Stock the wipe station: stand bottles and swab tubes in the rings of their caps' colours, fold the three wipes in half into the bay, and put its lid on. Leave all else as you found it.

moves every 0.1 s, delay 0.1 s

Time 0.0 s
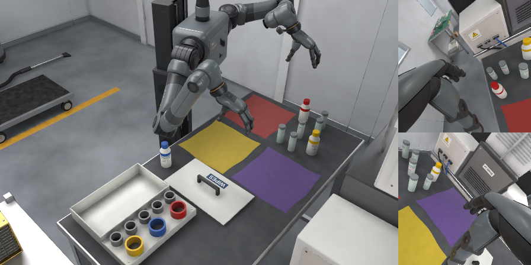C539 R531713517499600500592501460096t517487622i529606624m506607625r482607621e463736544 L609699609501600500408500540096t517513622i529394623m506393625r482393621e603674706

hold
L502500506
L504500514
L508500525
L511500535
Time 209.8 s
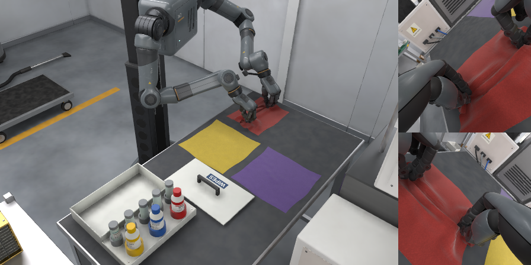C539 R551762587500600500585500448000t515545620i524551625m506551620r486543556e443731587 L582761616501600500438501579000t515458624i524447624m506451624r487460561e556698724

Rm500493497 Lr500499497
R500505499
Lr500499499
Rt505522489 Lr500499499
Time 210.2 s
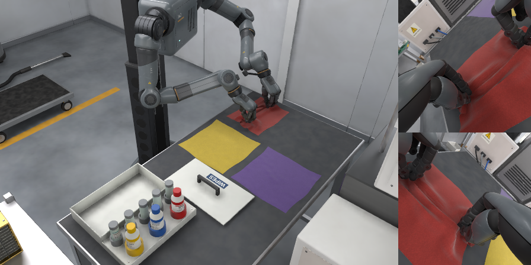C539 R551762587500600500585500448000t515545620i524551625m506550621r486543556e443731587 L582761616501600500438501579000t515458624i524448624m506451624r486458556e556698724

Lr500499499
Lr500499499
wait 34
R500503498 L502503501
R500501498 L502501501
R500499499 L502499501
R500497499 L502497501
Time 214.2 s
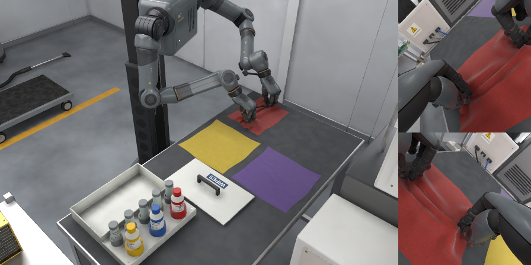C539 R551761587499600500585501448000t515545620i524551625m506550621r486543556e444731587 L582760616501600500438501579000t515458624i524448624m506450625r486457556e556698725

R500494499 L501494501
R499492500 L501492500
R499491500 L500491500
R500491500 L500490500
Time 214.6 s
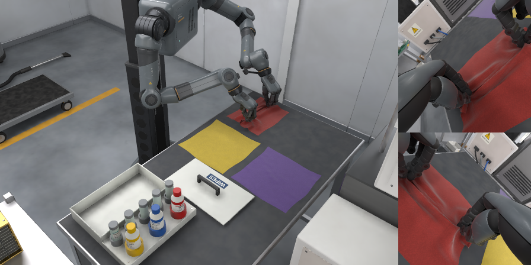C539 R551759587499600500585501448000t515545620i524551625m506550621r486543556e444731587 L582758616501600500438501579000t515458624i524448624m506450625r486457556e556697725

R500490500 L500490500
R500490500 L500491500
R500491500 L500492500
R500492500 L500492500
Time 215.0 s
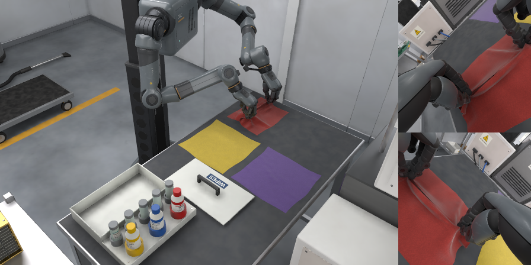C539 R551755587499600500585501448000t515545620i524551625m506550621r486543556e445731587 L582754616501600500438501579000t515458624i524448624m506450625r486457556e557695725

R500495500 L500495500
R500498500
hold
hold
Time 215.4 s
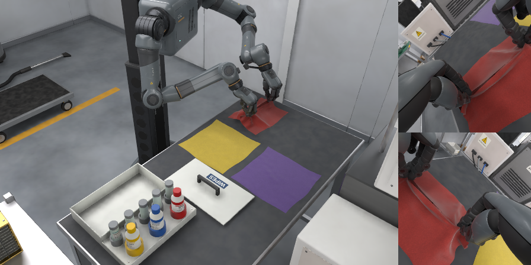C539 R551753587499600500585501448000t515545620i524551625m506550621r486543556e446731587 L582752616501600500438501579000t515458624i524448624m506450625r486457556e558694726

R500495500 L500495500
R499490500 L500489500
R499486500 L500485501
R500483500 L500484501
R500480500 L500481500
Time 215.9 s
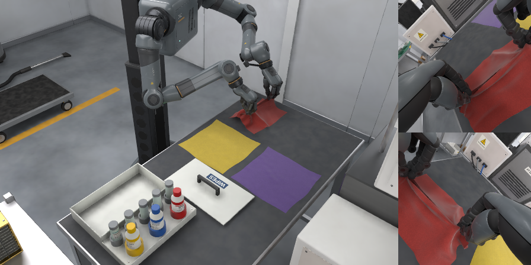C539 R551749587499600500585501448000t515545620i524551625m506550621r486543556e447731587 L582748616501600500438501579000t515458624i524448624m506450625r486457556e558693726

R500478500 L501478500
R500477500 L500477500e506487501
R500477500 L500477500e506486501
R499477500 L500477500
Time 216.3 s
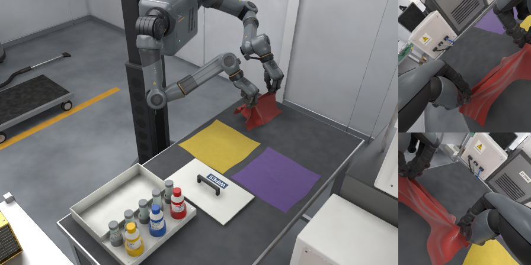C539 R551740587499600500585501448000t515545620i524551625m506550621r486543556e451731586 L582739616501600500438501579000t515458624i524448624m506450625r486457556e560689727

R499477500 L500477501
R500477500 L500477500
R500477501 L500477500
R500477500e515496495 L500477500
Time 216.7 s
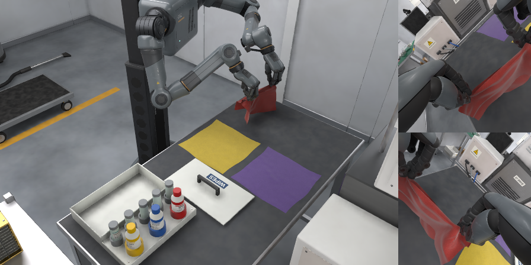C539 R551729587499600500585501448000t515545620i524551625m506550621r486543556e458730585 L582728616501600500438501578000t515458624i524448624m506450625r486457556e562683727

R500477500 L500478500
R499479500 L501480500
R499482500 L500482500
R500485500 L500485501
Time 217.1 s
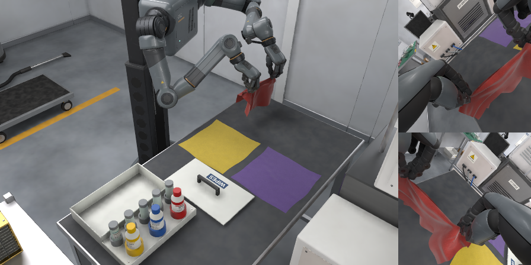C539 R551720587499600500585501448000t515545620i524551625m506550621r486543556e463728584 L582720616501600500438501578000t515458624i524448624m506450625r486457556e564680727

R500488500 L500488500
R500493500 L500493500
hold
hold
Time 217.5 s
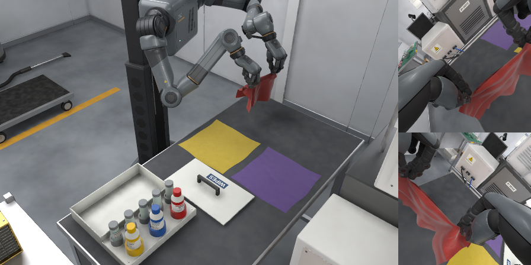C539 R551715587499600500585501448000t515545620i524551625m506550621r486543556e467727584 L582714616501600500438501579000t515458624i524448624m506450625r486457556e564678726

hold
hold
hold
hold
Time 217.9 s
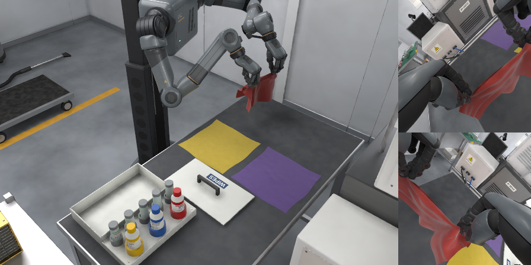C539 R551715587499600500585501448000t515545620i524551625m506550621r486543556e467727584 L582714616501600500438501579000t515458624i524448624m506450625r486457556e564678726

hold
hold
hold
hold
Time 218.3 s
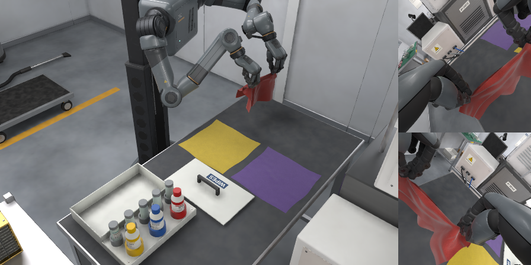C539 R551715587499600500585501448000t515545620i524551625m506550621r486543556e467727584 L582714616501600500438501578000t515458624i524448624m506450625r486457556e564678726

hold
hold
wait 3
R499496500e499496499 L500496500e501494500
R499489500e499489499 L500489500e501486500
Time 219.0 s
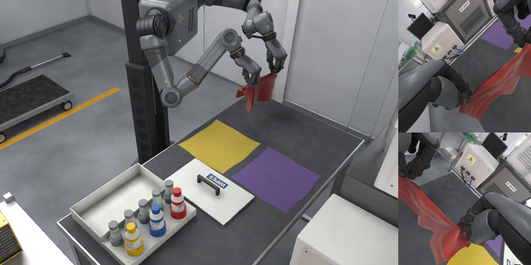C539 R551715587499600500585501448000t515545620i524551625m506550621r486543556e467727584 L582714616501600500438501578000t515458624i524448624m506450625r486457556e564677726

R500482500e500482500 L500482501e500481500
R500479500e500479500 L500479501e500479500
R500480500e499480500 L500481501e500480500
R500487500e498487500 L500488500e500487500
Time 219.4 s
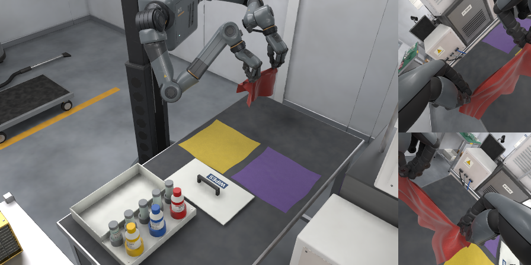C539 R551706587499600500585501448000t515545620i524551625m506550621r486543556e467718584 L582705616501600500438501579000t515458624i524448624m506450625r486457556e564668726

hold
hold
hold
hold
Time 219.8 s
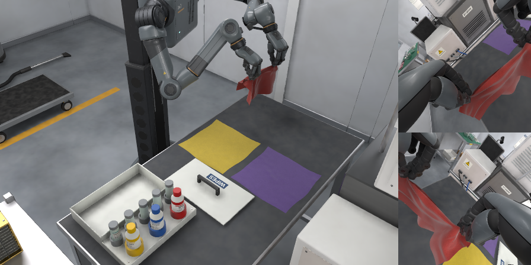C539 R551705587499600500585501448000t515545620i524551625m506550621r486543556e467717584 L582705616501600500438501578000t515458624i524448624m506450625r486457556e564667726

hold
hold
R499500500
B500500502
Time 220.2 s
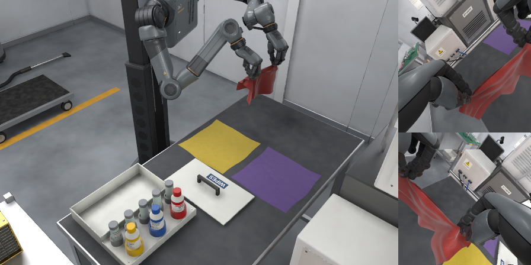C539 R551705587499600500585501448000t515545620i524551625m506550621r486543556e467717584 L582704616501600500438501579000t515458624i524448624m506450625r486457556e564667726

B500500508
B500500517
B500500527
R501499502 L501500502 B500500535
